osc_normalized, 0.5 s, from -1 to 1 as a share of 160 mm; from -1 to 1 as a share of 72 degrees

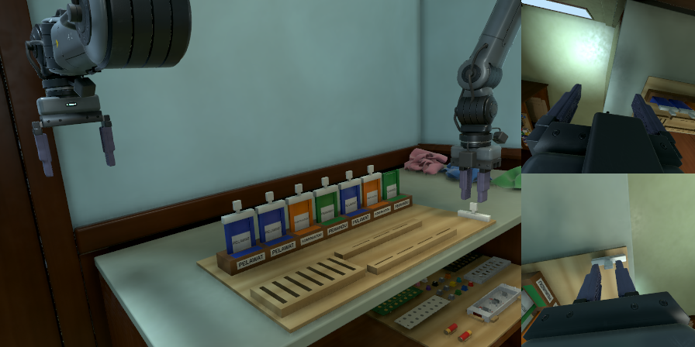R 223 -533 67, 1 0 -100, -100 0 -1, 28. L 526 276 259, 0 0 -100, 0 -100 0, 94. Base. Camera -225 380 349, 82 -54 -20, -56 -82 -9

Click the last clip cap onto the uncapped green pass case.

[0.002, 0.001, -0.166, 0.000, 0.000, 0.000, 0.40, 0.000, 0.000, 0.000, 0.000, 0.000, 0.000, -1.00, 0.000, 0.000, 0.000]
